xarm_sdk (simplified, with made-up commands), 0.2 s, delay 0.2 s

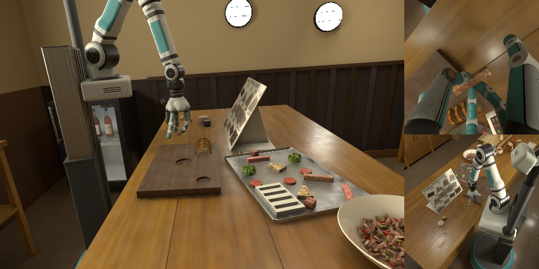R 348 -190 85, 0 1 -100, 94 -34 0, 15, tips 0 -16 146, 89 -29 145, 9 13 146, -8 13 146, -97 -31 142. Base. Camera 163 -1274 402, 24 92 -30, 96 -27 -7
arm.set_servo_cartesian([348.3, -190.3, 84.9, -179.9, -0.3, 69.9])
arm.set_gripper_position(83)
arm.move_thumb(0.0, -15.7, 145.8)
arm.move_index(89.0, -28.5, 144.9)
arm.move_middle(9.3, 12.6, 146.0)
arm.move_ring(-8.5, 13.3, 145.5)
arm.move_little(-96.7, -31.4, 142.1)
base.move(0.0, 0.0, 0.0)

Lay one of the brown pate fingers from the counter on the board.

arm.set_servo_cartesian([325.3, -267.4, 76.1, -179.9, 0.2, 69.9])
arm.set_gripper_position(5)
arm.move_thumb(0.0, -8.2, 141.9)
arm.move_index(89.2, -28.5, 144.9)
arm.move_middle(8.5, 6.9, 143.7)
arm.move_ring(-8.5, 7.3, 143.5)
arm.move_little(-99.8, -32.4, 139.9)
base.move(0.0, 0.1, 0.0)
